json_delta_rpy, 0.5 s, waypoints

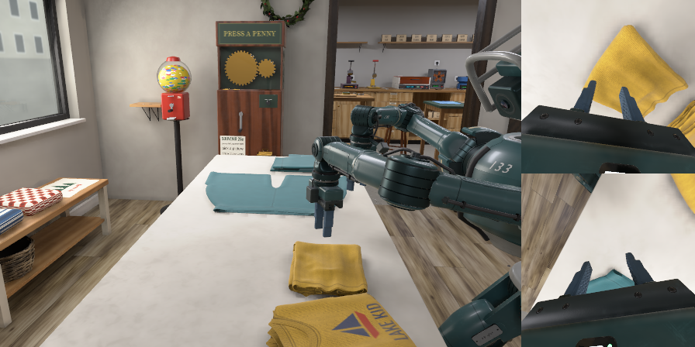R 358 -274 941, 2 -2 -100, 65 76 0, 62. L 473 -49 888, 1 0 -100, -35 94 0, 43. Base. Camera 549 890 1296, 9 -96 -27, -100 -9 0

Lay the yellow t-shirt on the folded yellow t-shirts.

{"right": {"position": {"x": -1.9, "y": -13.2, "z": 3.3}, "rotation": {"roll": 0.7, "pitch": 0.9, "yaw": -4.1}}, "left": {"position": {"x": -10.0, "y": -18.2, "z": -14.9}, "rotation": {"roll": 0.1, "pitch": 0.0, "yaw": -20.0}, "grip": 0.36}, "base": {"forward": -0.1, "left": 0.2, "turn_left": 0.0}}
